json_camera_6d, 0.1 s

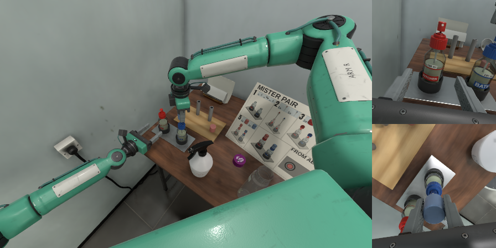R -19 -33 658, 0 65 76, 20 75 -64, 31. L -156 29 746, 58 -53 62, 81 45 -38, 73. Base. Head -18 49. Camera 668, 0 -65 -76
{"right": {"position": [-0.019, -0.033, 0.658], "rotation": [0.980, -0.150, 0.128, 0.197, 0.746, -0.636], "gripper": 0.031}, "left": {"position": [-0.156, 0.029, 0.746], "rotation": [0.074, -0.721, -0.689, 0.811, 0.445, -0.379], "gripper": 0.073}, "base": [0.000, 0.000, 0.000], "head": [-0.319, 0.861]}

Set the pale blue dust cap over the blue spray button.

{"right": {"position": [-0.019, -0.033, 0.659], "rotation": [0.980, -0.151, 0.128, 0.197, 0.746, -0.636], "gripper": 0.025}, "left": {"position": [-0.156, 0.029, 0.745], "rotation": [0.074, -0.721, -0.689, 0.811, 0.445, -0.379], "gripper": 0.073}, "base": [0.000, 0.000, 0.000], "head": [-0.319, 0.861]}
